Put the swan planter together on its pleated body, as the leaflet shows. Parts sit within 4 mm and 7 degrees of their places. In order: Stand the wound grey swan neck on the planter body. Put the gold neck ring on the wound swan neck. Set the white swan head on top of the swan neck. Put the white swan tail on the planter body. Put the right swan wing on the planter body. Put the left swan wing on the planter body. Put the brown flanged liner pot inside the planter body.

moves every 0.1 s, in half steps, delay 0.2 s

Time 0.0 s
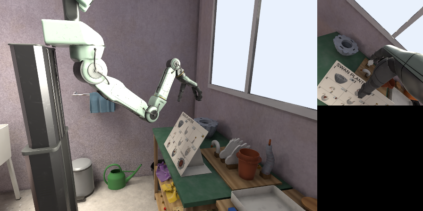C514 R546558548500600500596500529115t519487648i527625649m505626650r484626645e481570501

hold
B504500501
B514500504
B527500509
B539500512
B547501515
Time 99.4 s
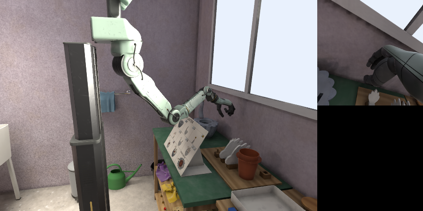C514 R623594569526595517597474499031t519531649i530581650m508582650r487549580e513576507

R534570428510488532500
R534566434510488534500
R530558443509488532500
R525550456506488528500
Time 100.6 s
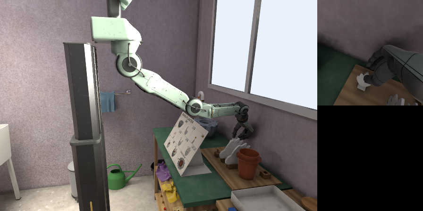C514 R635624542472591529595524518031t519531649i530581650m508582650r487549580e541556490

hold
R500502500t500501500i501499500m500498500
R494514500t500505500i501496500m500495500
R485530500i500496500m500494500
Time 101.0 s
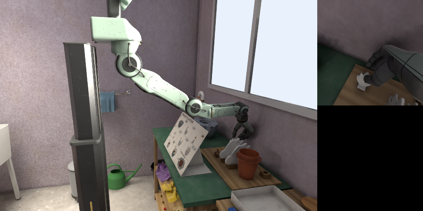C514 R635624542472591529595524518031t519531649i530581650m508581650r487549580e541556490

R479540498t500505500i500496500
R477540497t500503499m500498499
R480534496t500499500i500499500
R484526498t500501500m500499500
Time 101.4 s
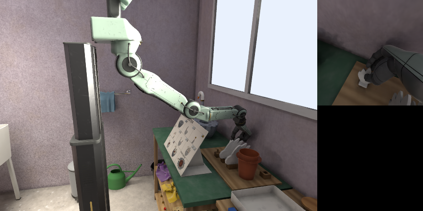C514 R631631542472591529595524518020t520536649i531576650m508575650r487549580e538560489

R492516499t500506499i499497499m500497499r500500498
Rt500501500i500498500m500498500r500499500
R500500500t500503500i500496500m500496500r500500501
R498502499t500497501m500497501r500500501
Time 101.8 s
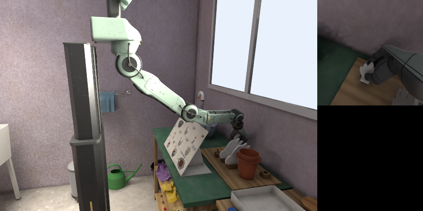C514 R628636541472591529595524518015t520539648i530574649m508573649r487548579e535564489

Ri500496500m500496500
R498502499i500496500m500495500
Ri500496500m500495500
Ri500495500m500495500
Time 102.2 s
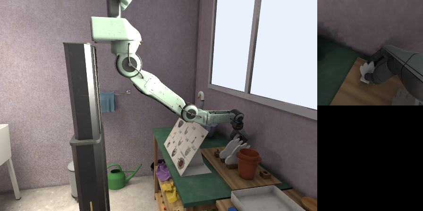C514 R628636541472591529595524518013t520537649i531569650m508568650r487548580e535564489

Ri500495500m500495500
Ri500495500
Rt500508498i499498499m500499499r500500499
Rt501516496i499496498m499496497r500500497
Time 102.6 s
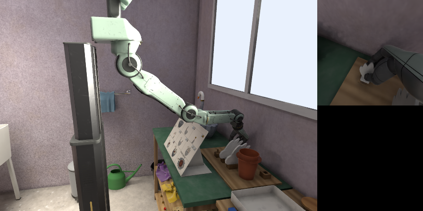C514 R628637541472591529595524518009t520536649i531565650m508563650r487548580e535564489

Rt502522494i498494497m499493496r500500496
Rt502519494i498492496
Rt502519494i498490496m499491496r500500497
R502498501r500500497
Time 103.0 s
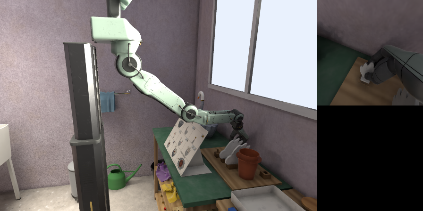C514 R628637541472591529595524518005t520540648i530565650m508563649r487549576e535564489

R502482501r500500497
R502460501r500501497
R500450500501504498500t501519494r500501497
R498450499500510500500
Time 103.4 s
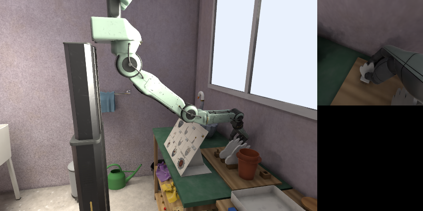C514 R628634541471591529595524518004t520540649i531564650m508562649r487549573e535565489

R497452503499520502500r500501497
R495454507501530503500
R492456510501536503500
R490454513499538502500i498492497r500502499
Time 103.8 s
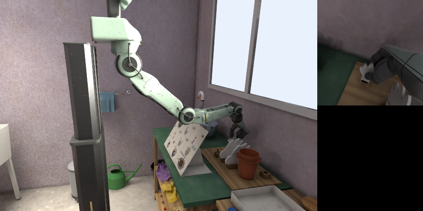C514 R628622542476591534597524503004t519540649i531563649m508562649r487550569e530569489

R485454520499538502500
R484454524501538503500
R482458527501538503500
R481462531498538504500
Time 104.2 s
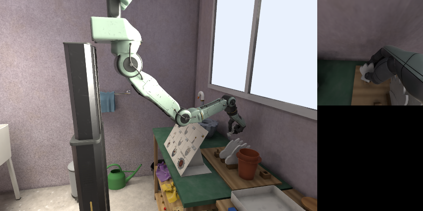C514 R625612546486591540593525475004t519540649i530563649m508562649r487552568e526572493

R478464537498538504500
R477464540501538503500
R475466544501538503500
R472470547501538503500
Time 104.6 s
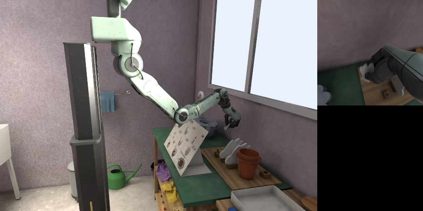C514 R621604554497590543582527449004t519540649i530563649m508562649r487552568e524571501

R470474552501538503500
R469476554501538503500
R469478559501536503500
R466486562501536503500
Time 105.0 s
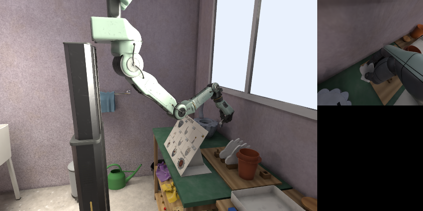C514 R616598563508590544565529430004t519540649i530563649m508562649r487552568e522568508

R463492563501538503500
R462498567501538503500
R464510567502536501500
R466522566502534501500
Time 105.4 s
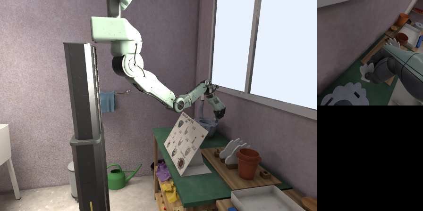C514 R608596578520589540539530413004t519540649i530563649m508562649r487552568e520557523

R473528550502528501500
R483526530502520501500
R491522511502512501500
R495512507502506501500
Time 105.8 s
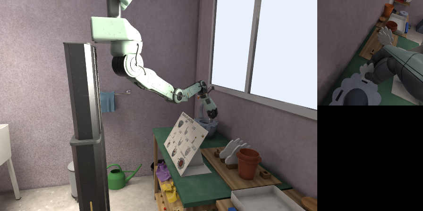C514 R602602589528589536519531407004t519540649i530563649m508562649r487552568e519547533

hold
R499500502
hold
R500500500
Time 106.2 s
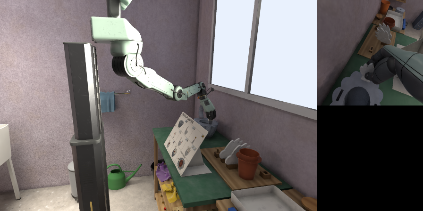C514 R602604590529589535516532407004t519540649i530563649m508562649r487552568e519545534

hold
R500500500500502500500
hold
R500498500
hold
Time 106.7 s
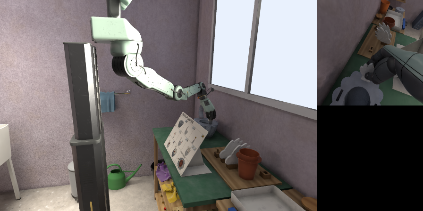C514 R602604590529589535516532407004t519540649i530563649m508562649r487552568e520545534

R500502500
R497506501502498501500
R497508501
R498510499
R498510499
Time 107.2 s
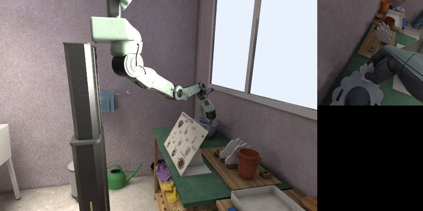C514 R602605591529589536516532407004t519540649i530563649m508562649r487552568e519545534

R498510499
R500510500
R501510498
R501510498
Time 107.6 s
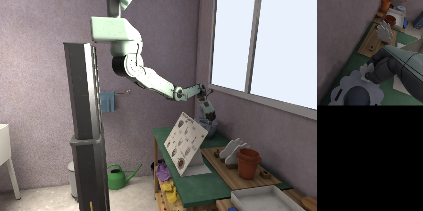C514 R601607591529589536516533407004t519540649i530563649m508562649r487552568e519545534

R501510498502500501500
R501510498
R501510498502500501500
R501510498502500501500
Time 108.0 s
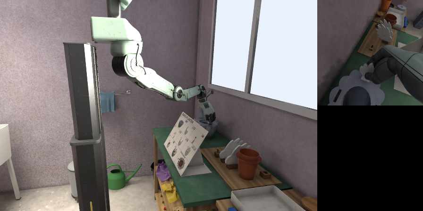C514 R602610591528589537516533407004t519540649i530563649m508562649r487552568e520546533

R501510498503500503500
R501510498
R501508498502500501500
R501506498502500501500
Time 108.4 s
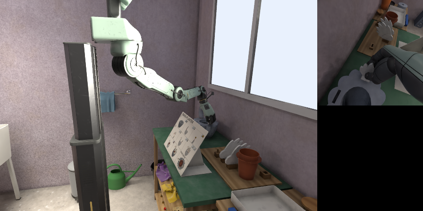C514 R602612590527588538516535408004t519540649i530563649m508562649r487552568e520546533

hold
R500502500
hold
Rt502518495i499494498m499492496
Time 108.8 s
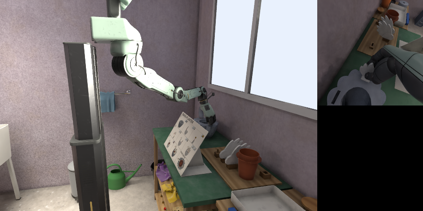C514 R602613590527588539515536408004t519540649i530563649m508562649r487552568e520546532

Rt501508498i499497499m500496498
R500500500t500499500i499500500m501500500
R501500498i500501500m500501500
R501498498
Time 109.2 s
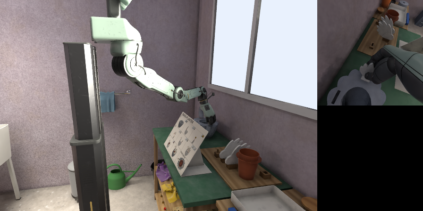C514 R602613590527588539515536408005t519539649i530564650m508562649r487552568e520546532

R501482492t500500499i500501500m499501500
R503460482t500499500i500502500m500502500
R506444474t500495500i500508500m500507500r500499502
R506440470498496499500t500493500i500512500m500514500r500498506
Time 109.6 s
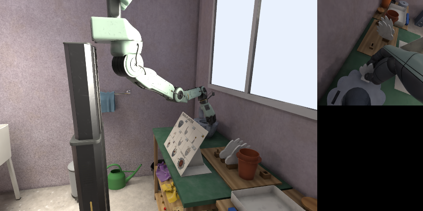C514 R602612589527588539516536408008t519537649i531565650m508564650r487552568e520548532

R508446471489482500500i500511500m500512500r500499506
R508458475479464498500t500502500i500502500m500503500r500499507
R507464477474452496500t500501500i500502500m501502500r500499506
R507468473473448493500t500497500i500505500m500505500r500498505
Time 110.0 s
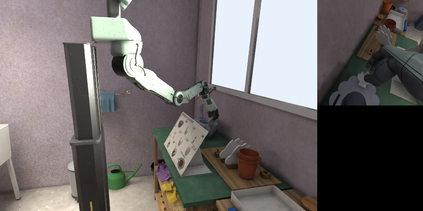C514 R603599583525589538521533408026t519531648i530576650m508576650r487550573e520552528

R507472466474448489500t500496500
R509476463477448486500t500498500m500503500
R509480458479446487500
R509484456482446486500
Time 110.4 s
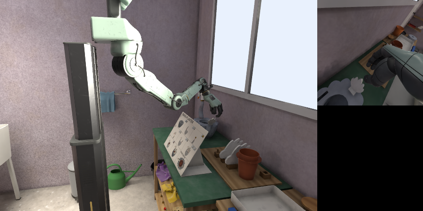C514 R605591576517595526560511421033t519530649i530582650m508582650r487548579e516563522

R508488454485446485500
R508492454487444484500
R510494450489444485500
R509498447491444485500
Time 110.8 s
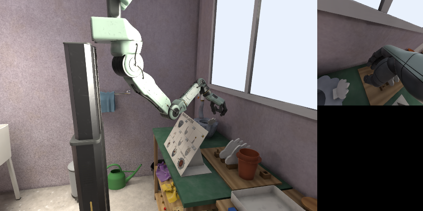C514 R607588566517596520588495452033t519530648i530582650m508582650r487548579e511575511

R509500447495444485500
R509502447496444488500
R511504446496442490500
R512506444497442490500
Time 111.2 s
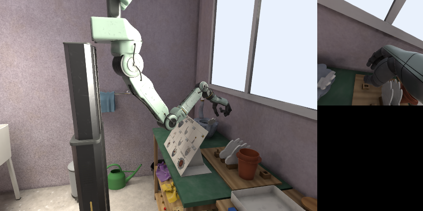C514 R609587554519596522598482494033t519530648i530582650m508582650r487548579e507584496

R512510444499442491500
R512512444499442493500
R512514444498442495500
R514516445497442497500
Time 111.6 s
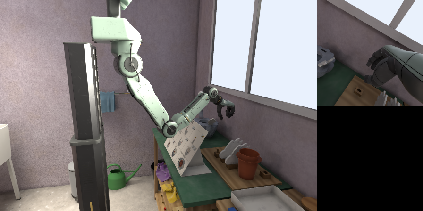C514 R611589543515595526589475538033t519530648i530582650m508582650r487548579e509587483

R513518447494442498500
R513520447494442500500
R513524447491442501500
R512526449489442500500
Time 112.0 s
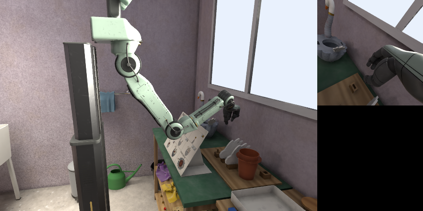C514 R613592532508596527567475569033t519530648i530582650m508582650r487548579e516584476

R511528453487442499500
R510530454484442496500
R508534460483446495500
R508538464481448494500
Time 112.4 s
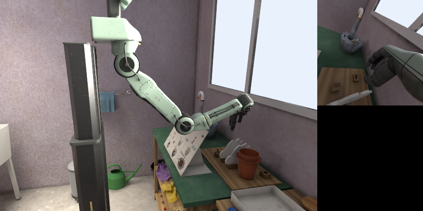C514 R615599519498598519525482595033t519530648i530582650m508582650r487548579e533570471

R505534472483456493500
R502526484486468492500
R501518492492480494500
R501506498494492498500
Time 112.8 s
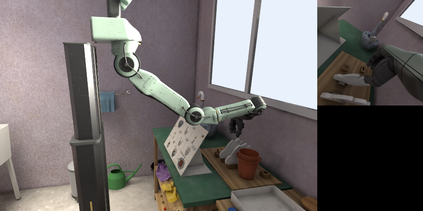C514 R617607512498600506488493599033t519530648i530582650m508582650r487548579e542560472

hold
R500500500500500500500
R500500500
hold
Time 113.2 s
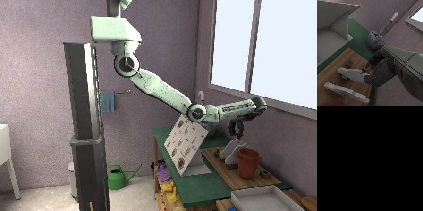C514 R617608511500600503482497598033t519530648i530582650m508582650r487548579e543559472

Rt501501500
R502516501t501505500i500497500m500496500
R504538502i500496500m500495500
R504546502t500504500i500496500m500495500
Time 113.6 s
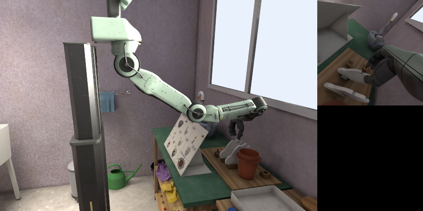C514 R617610511499600503482497598030t520531648i530581650m508581650r487548579e543558472

R502540501t499500500i500501500m500499500
R500524500t500507498i500497499m500497498r500500499
R500510500t500501500i500498500m500498500r500500501
Rt500503501i500497501m500496501r500500501
